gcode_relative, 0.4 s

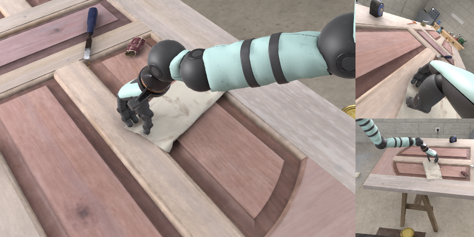R 443 296 816, -3 0 -100, 98 22 -3, 33, tips 15 23 124, 23 70 125, 5 71 125, -13 71 122, -33 72 110. Base. Camera -337 616 1563, 66 -35 -66, -54 -84 -9

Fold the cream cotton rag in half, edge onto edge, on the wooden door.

G91 G1 X0.0 Y0.4 Z-3.7 A0.0 B0.0 C0.0 S33.5
M100 (index) 0.1 0.5 1.3
